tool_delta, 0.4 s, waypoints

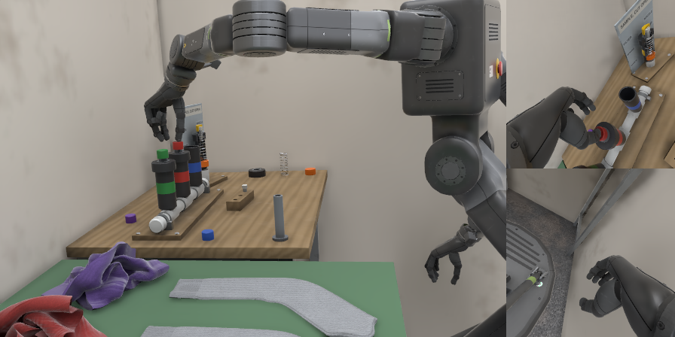R 534 703 1581, -1 100 0, -86 0 51, 40, tips 15 20 124, 21 74 126, 4 75 125, -12 75 122, -28 77 109. L -213 185 1352, 1 100 0, 77 -1 -64, 37, tips 14 -21 124, 24 -73 126, 6 -73 125, -10 -40 66, -22 -39 60. Base. Camera 1180, -1 20 98, 100 6 0

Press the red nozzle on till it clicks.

R500501500501500500501t500500500i500500500r500500500l500500500 L502502487501499500514t503508501i500495500m500494500r500500499l500500500 B500500500
